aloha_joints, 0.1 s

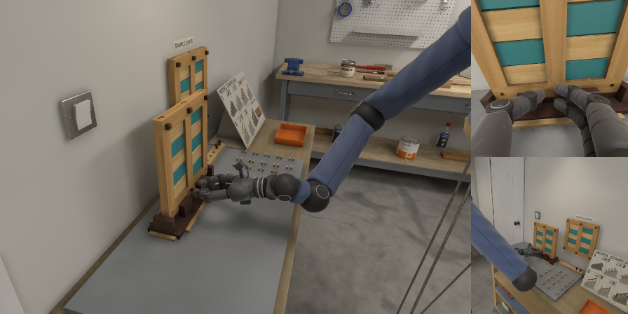R joints 30 33 -82 101 62 -42 128, 803 -113 92, 97 -1 -26, -5 -99 -13, 17, tips 0 -21 177, 15 19 178, -15 20 178. Torso joints 882. Base. Camera 492 643 637, 23 -85 -46, -96 -28 4
[0.517, 0.584, -1.428, 1.770, 1.084, -0.741, 2.229, 0.11, 0.000, -0.021, 0.177, 0.015, 0.019, 0.178, -0.015, 0.020, 0.178, 0.882, 0.000, 0.000, 0.000]

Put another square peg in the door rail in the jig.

[0.521, 0.584, -1.423, 1.767, 1.073, -0.743, 2.233, 0.12, 0.000, -0.021, 0.177, 0.015, 0.019, 0.178, -0.015, 0.020, 0.178, 0.882, 0.000, 0.000, 0.000]
